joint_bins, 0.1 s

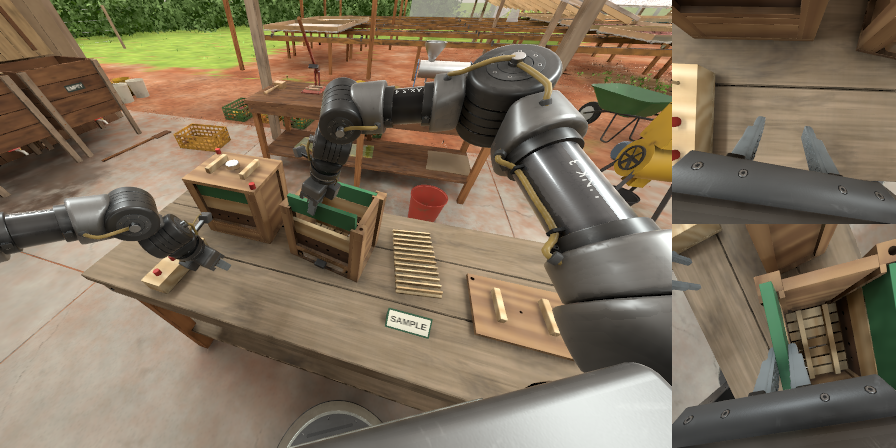R joints 109 12 -108 87 -61 12 -63, 603 -41 1071, 18 22 -96, 79 -62 1, 14. L joints 94 40 -111 104 -56 -15 -67, 577 258 928, 33 -12 -94, -59 -80 -11, 52. Torso joints 782. Base. Head -11 45. Camera 131 -15 1480, 69 -13 -71, -18 -98 0

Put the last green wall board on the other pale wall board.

125 129 127 129 130 124 128 0 128 128 128 128 128 128 128 120 128 128 128 128 128 128
